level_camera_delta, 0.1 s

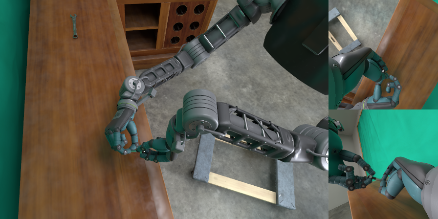R -29 573 183, 33 41 -85, -62 -58 -53, 0, tips 18 35 106, 20 50 107, 6 45 63, -10 43 56. L 10 544 188, -82 56 10, -53 -81 25, 5, tips 16 -37 124, 23 -57 125, 6 -57 125, -10 -43 56. Base. Camera 1629, 11 85 51, 99 -13 0

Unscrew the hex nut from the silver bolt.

R500501501500500500500t503518491i505480480m500500500r500500500 L500499500522485497495t501492498i499505498m500504499r500500500 B500500500
